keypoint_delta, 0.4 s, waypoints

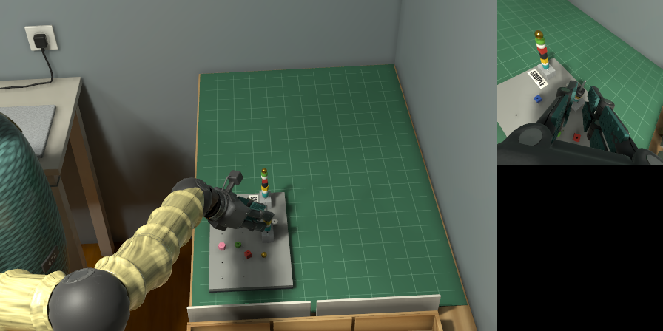R -28 1215 1152, 59 69 41, 57 0 -82, 21. Camera 1315, -3 67 74, 100 4 0

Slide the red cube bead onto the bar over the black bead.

R465532461512499489506499485
